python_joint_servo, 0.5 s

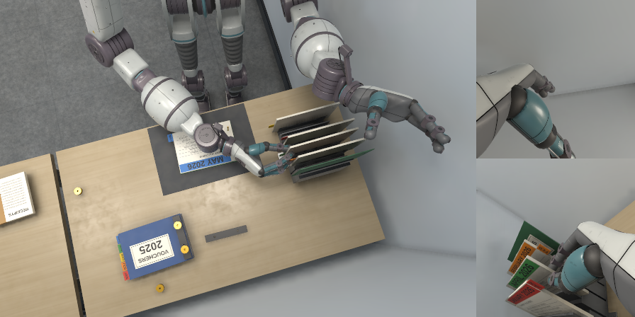R joints 13 15 -40 96 105 -22 0, 507 195 157, -15 99 0, 99 15 1, 0, tips 22 47 153, 31 68 155, 6 68 154. L joints 2 12 5 130 114 31 -3, 574 371 524, 81 -17 56, -22 -97 2, 119, tips 21 14 152, 30 -130 154, 6 -130 154. Torso joints 569. Base. Camera 703 12 1189, -19 3 -98, 13 99 1
right.servo_j([0.225, 0.269, -0.697, 1.668, 1.840, -0.381, -0.002])
right.gripper.move(0.000)
right.move_thumb(0.022, 0.047, 0.153)
right.move_index(0.031, 0.068, 0.155)
right.move_middle(0.006, 0.068, 0.154)
left.servo_j([0.032, 0.213, 0.091, 2.265, 1.983, 0.541, -0.052])
left.gripper.move(0.119)
left.move_thumb(0.021, 0.014, 0.152)
left.move_index(0.030, -0.130, 0.154)
left.move_middle(0.006, -0.130, 0.154)
torso.move(0.569)
base.move(0.000, 0.000, 0.000)

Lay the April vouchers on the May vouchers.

right.servo_j([0.211, 0.349, -0.634, 1.724, 1.876, -0.431, 0.025])
right.move_thumb(0.024, 0.075, 0.143)
right.move_index(0.029, 0.050, 0.148)
right.move_middle(0.006, 0.060, 0.151)
left.servo_j([0.031, 0.212, 0.091, 2.265, 1.981, 0.541, -0.051])
left.move_thumb(0.021, 0.013, 0.152)
